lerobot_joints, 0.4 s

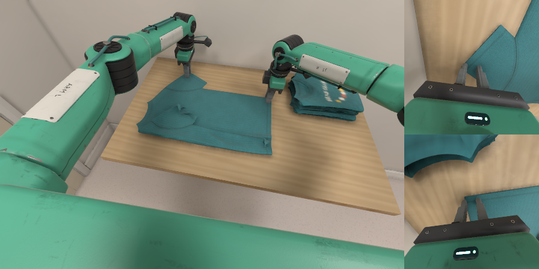R joints 83 26 -95 70 -94 80 -43, 715 -169 18, 0 0 -100, -100 4 0, 22. L joints 82 7 -94 24 92 -82 -76, 823 186 15, -2 -1 -100, -100 5 2, 22. Torso joints 559. Base. Camera 128 10 559, 56 9 -83, 15 -99 0
{"right_j1.pos": 82.9, "right_j2.pos": 26.4, "right_j3.pos": -94.6, "right_j4.pos": 70.2, "right_j5.pos": -93.6, "right_j6.pos": 80.2, "right_j7.pos": -43.5, "right_grip.pos": 20, "left_j1.pos": 82.4, "left_j2.pos": 6.8, "left_j3.pos": -94.3, "left_j4.pos": 23.8, "left_j5.pos": 92.5, "left_j6.pos": -81.5, "left_j7.pos": -75.7, "left_grip.pos": 20, "t1.pos": 559.3, "forward.pos": 0.0, "left.pos": 0.0, "turn_left.pos": 0.0}

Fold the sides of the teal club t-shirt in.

{"right_j1.pos": 82.4, "right_j2.pos": 26.2, "right_j3.pos": -94.7, "right_j4.pos": 69.8, "right_j5.pos": -93.8, "right_j6.pos": 79.7, "right_j7.pos": -43.6, "right_grip.pos": 20, "left_j1.pos": 81.8, "left_j2.pos": 5.9, "left_j3.pos": -94.1, "left_j4.pos": 21.9, "left_j5.pos": 92.3, "left_j6.pos": -81.2, "left_j7.pos": -76.6, "left_grip.pos": 20, "t1.pos": 559.0, "forward.pos": 0.0, "left.pos": 0.0, "turn_left.pos": 0.0}
